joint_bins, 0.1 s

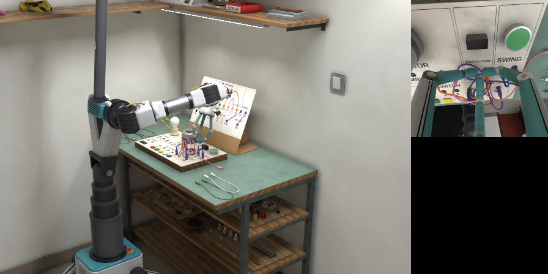R joints 110 22 -115 70 -58 94 -15, 539 -66 913, -37 -4 -93, -50 -83 24, 8, tips 0 -11 199, 9 5 199, -8 6 199. Torso joints 280. Base. Camera -1109 -2290 1935, 57 75 -34, 79 -61 0

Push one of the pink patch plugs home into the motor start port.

136 139 129 146 122 120 136 29 128 128 128 128 128 128 128 128 128 127 128 128 128
